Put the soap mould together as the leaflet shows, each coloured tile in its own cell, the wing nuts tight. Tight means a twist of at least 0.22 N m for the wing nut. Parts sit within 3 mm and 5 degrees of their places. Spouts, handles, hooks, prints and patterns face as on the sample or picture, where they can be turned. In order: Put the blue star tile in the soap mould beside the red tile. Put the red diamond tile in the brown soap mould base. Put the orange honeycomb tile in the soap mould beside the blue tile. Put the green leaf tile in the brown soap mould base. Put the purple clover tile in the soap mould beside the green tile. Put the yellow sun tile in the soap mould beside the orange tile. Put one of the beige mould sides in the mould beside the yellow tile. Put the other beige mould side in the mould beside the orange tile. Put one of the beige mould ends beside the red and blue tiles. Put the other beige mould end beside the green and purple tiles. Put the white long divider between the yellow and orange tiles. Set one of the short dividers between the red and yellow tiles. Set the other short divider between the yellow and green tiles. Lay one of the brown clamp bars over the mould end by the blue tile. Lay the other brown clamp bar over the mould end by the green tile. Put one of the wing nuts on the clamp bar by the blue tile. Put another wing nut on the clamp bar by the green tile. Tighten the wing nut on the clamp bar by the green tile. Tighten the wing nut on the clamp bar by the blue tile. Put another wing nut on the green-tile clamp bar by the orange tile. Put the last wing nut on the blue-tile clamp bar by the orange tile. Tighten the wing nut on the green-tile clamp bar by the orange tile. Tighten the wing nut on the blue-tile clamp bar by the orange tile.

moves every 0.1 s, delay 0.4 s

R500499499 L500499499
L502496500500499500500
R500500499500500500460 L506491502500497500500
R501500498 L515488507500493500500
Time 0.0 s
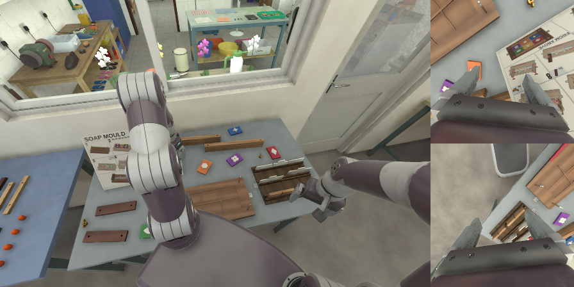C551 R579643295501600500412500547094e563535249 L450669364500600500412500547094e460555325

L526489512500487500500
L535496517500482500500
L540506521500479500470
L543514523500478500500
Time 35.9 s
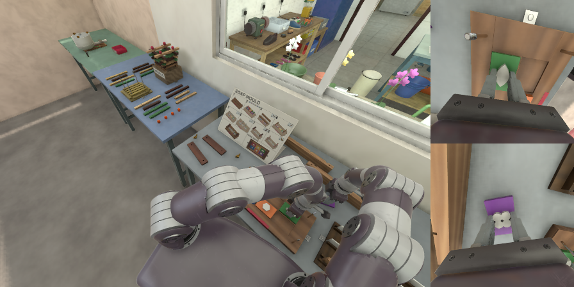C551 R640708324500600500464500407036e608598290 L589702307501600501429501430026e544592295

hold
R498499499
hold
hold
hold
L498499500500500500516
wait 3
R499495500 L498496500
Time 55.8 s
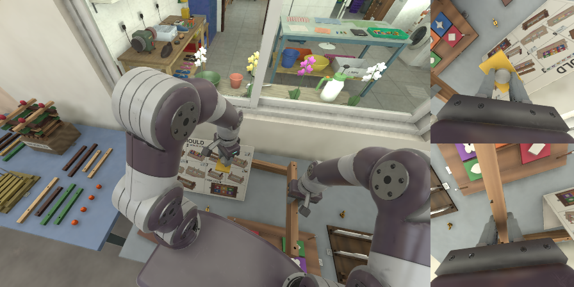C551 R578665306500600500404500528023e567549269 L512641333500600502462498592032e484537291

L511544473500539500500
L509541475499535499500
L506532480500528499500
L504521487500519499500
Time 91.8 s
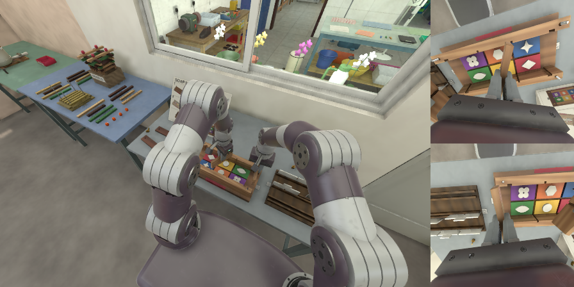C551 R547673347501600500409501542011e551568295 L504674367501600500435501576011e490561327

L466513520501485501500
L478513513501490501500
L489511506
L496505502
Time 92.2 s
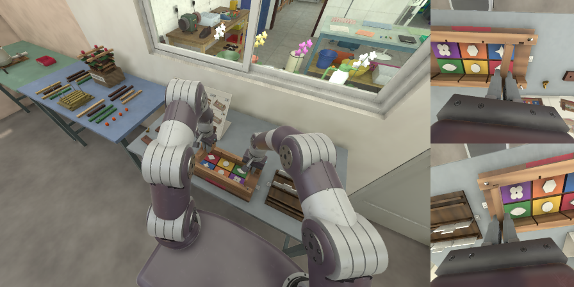C551 R544681348500600501412500547011e549574298 L485676378501600500417501556011e480565334

L499501499500499500500
hold
L500499499
hold
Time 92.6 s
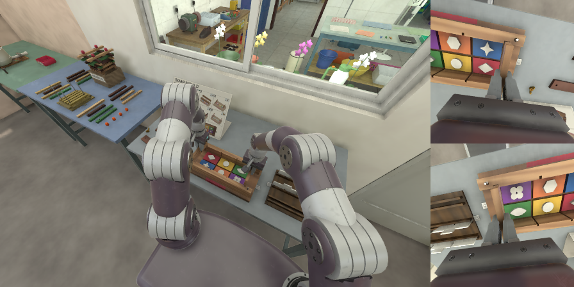C551 R544681348500600501412499547011e549574298 L479680382500600500412500548011e477569337

R500499499
hold
hold
R501499498 L501498498
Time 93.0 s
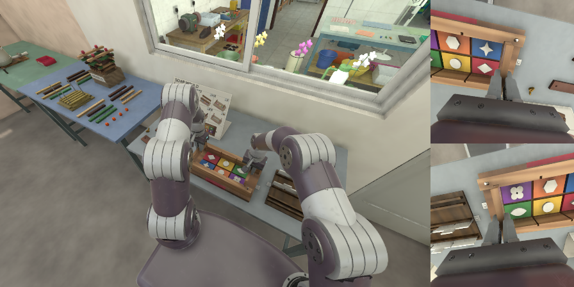C551 R544681348500600501412500547011e549574298 L479680382500600500412500548011e477569338

L502498498
hold
hold
hold
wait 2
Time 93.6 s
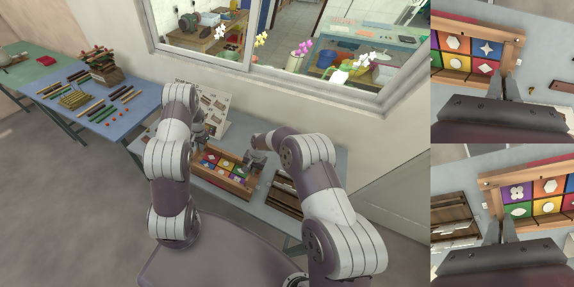C551 R544681348500600501412499547011e549574298 L479680382500600500412500548011e477569338

hold
R501500498 L501500498
R501501499 L501501498
R502503499 L500503498
R502504499 L500504499
R501505499 L500505499
R500505499 L501505499
R500503498 L501503498
R500501498 L500501498
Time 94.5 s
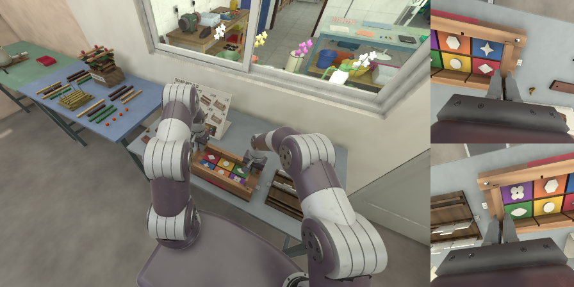C551 R545682348500600501412500547011e550575299 L479682382500600500412500548011e477570338

hold
hold
L501499499
hold
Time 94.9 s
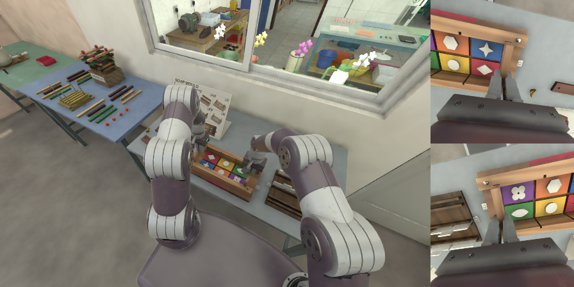C551 R545684348500600501412500547011e549576299 L479684382500600500412500548011e477571339

hold
hold
R501502499 L500501498
R500506499 L500505498
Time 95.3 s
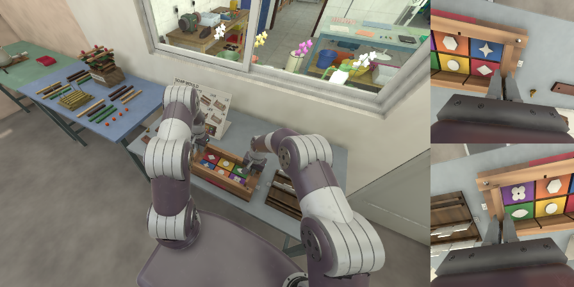C551 R545684348500600501412500547011e549576299 L480684382500600500412500548011e477571339

R500511499 L500510499
R500515499 L500515499
R500518498 L500518498
R500517499 L500517498
R500515498 L500515498
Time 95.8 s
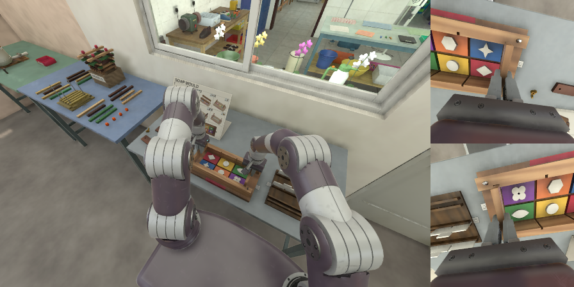C551 R545687349500600501412500547011e549578301 L479686382500600500412500548011e477573340

R500512498 L501512499
R500508499 L501507499
R501504499 L500503499
hold
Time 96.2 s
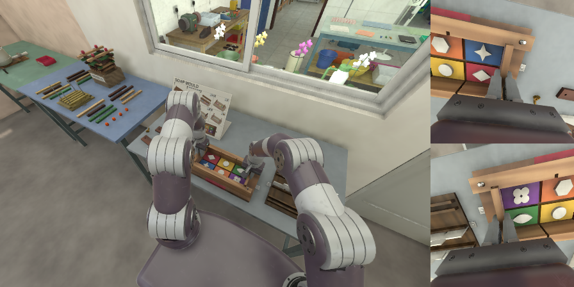C551 R545694348500600501412500547011e549583303 L479694382500600500412500548011e477579343

hold
R500499499
hold
R500499499500500500515 L501499498500500501515
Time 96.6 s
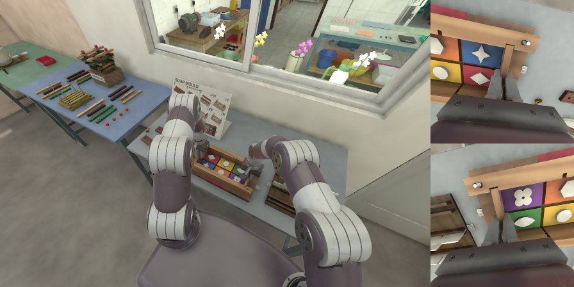C551 R545697348500600501412499547011e549585303 L479696382500600500412500548011e477581344

hold
hold
L500499499
L500498499
R501494498 L500494499
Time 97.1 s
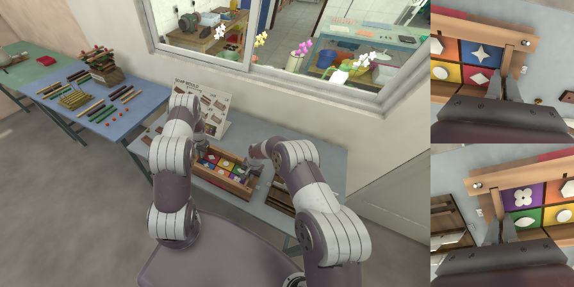C551 R545697348500600501412500547026e549585303 L479696382500600500412500548026e478581344

R501488498 L501488498
R505477498500497500500 L504479496
R512469498500493500500 L509472493
R524467496500485500500 L519473487
R535471494500478500500 L529478481
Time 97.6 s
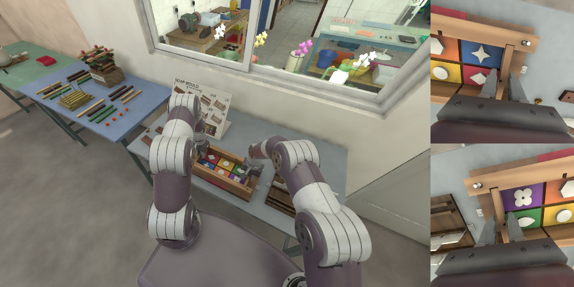C551 R545696348500600501412500547026e549583302 L479695382499600500412499548026e478579343

R544479493500472500500 L537489476
R549485493500468499496 L540499474
R551490493500467499500 L541507473
R552494493499466499500 L541509472500499499500
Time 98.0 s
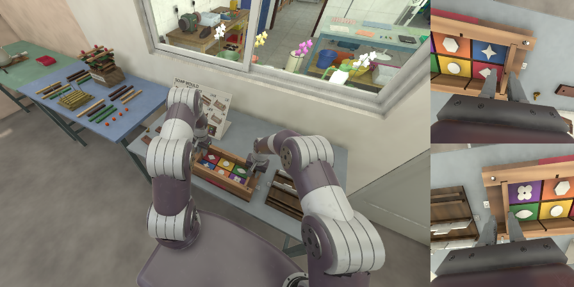C551 R552684348500600501406499533026e555574299 L485685378499600500412499548026e482570337

R553495493500466499500 L540510473
R553496492500466499500 L538509475
R553498492500466499500 L528508480
R553501493500466499500 L519505486
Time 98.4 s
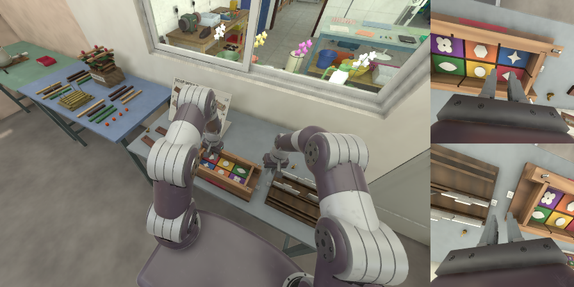C551 R571678345500600501401500489022e566570296 L501685369499600500412499548026e492569333

R551505493500467499500 L509503493
R547511494500469499500
R539519495500474499500
R530524496500481499500
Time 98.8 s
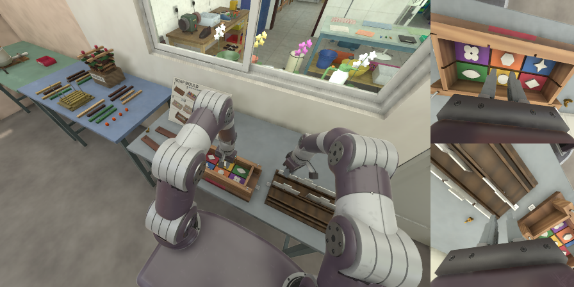C551 R593677343500600501418500443022e578572294 L514689360499600501412499547026e500570330

R517520497500489499500 L500499499
R508514498501495499500
R501506499
hold
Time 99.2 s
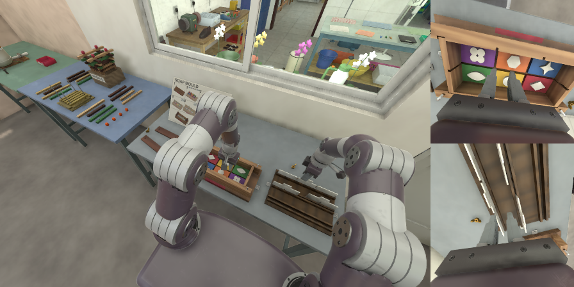C551 R611683341500600500447500415022e588579295 L516690359500600500412500547026e501571330

R499499499500500500500
hold
hold
hold
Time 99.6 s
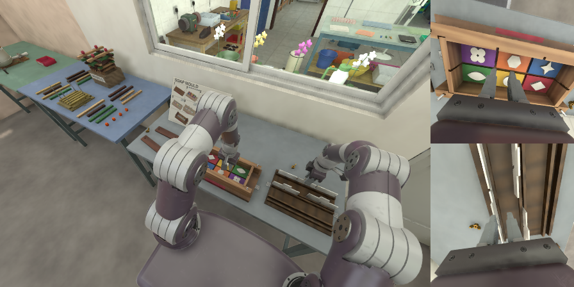C551 R615688340501600501453501412022e590582295 L516690359500600500412500547026e501571330

hold
hold
R498499500 L498500499
hold
hold
